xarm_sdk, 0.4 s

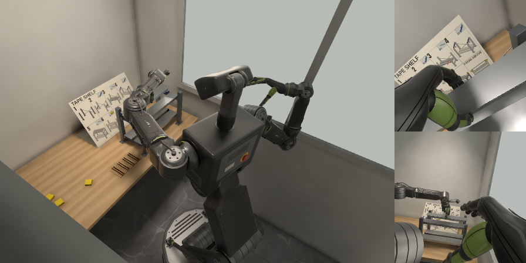R 121 -320 1246, 40 65 -64, 82 6 58, 96, tips 15 -12 123, 21 106 124, 4 106 125, -13 107 122, -28 104 102. L 641 -39 1024, 1 -1 -100, -96 -29 -1, 52, tips 15 -13 125, 24 -80 125, 7 -80 126, -10 -43 56, -22 -42 51. Base. Camera -366 529 1863, 51 -52 -69, -65 -75 8
right.set_servo_cartesian([120.6, -320.0, 1245.5, 138.2, -30.2, 118.7])
right.set_gripper_position(850)
right.move_thumb(14.9, -12.1, 123.0)
right.move_index(21.1, 105.7, 124.2)
right.move_middle(4.0, 106.3, 125.3)
right.move_ring(-12.5, 106.7, 121.6)
right.move_little(-28.2, 104.4, 102.2)
left.set_servo_cartesian([641.3, -38.9, 1024.4, -179.4, -0.9, -73.0])
left.set_gripper_position(461)
left.move_thumb(14.9, -12.6, 124.6)
left.move_index(24.1, -79.6, 125.4)
left.move_middle(6.9, -79.8, 125.7)
left.move_ring(-9.8, -42.6, 55.6)
left.move_little(-22.1, -41.9, 50.8)
base.move(0.0, 0.0, 0.0)

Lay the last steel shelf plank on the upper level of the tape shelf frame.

right.set_servo_cartesian([120.5, -319.5, 1245.7, 138.1, -30.2, 118.8])
right.move_thumb(14.9, -12.0, 123.1)
right.move_index(21.1, 105.6, 124.2)
left.set_servo_cartesian([639.9, -36.9, 1025.1, -179.4, -0.9, -73.0])
left.set_gripper_position(326)
left.move_thumb(16.9, -43.8, 118.3)
left.move_index(22.8, -64.8, 123.3)
left.move_middle(6.2, -63.8, 121.7)
left.move_ring(-9.9, -42.0, 55.8)
left.move_little(-21.7, -41.7, 51.3)
base.move(0.2, 0.0, 0.0)
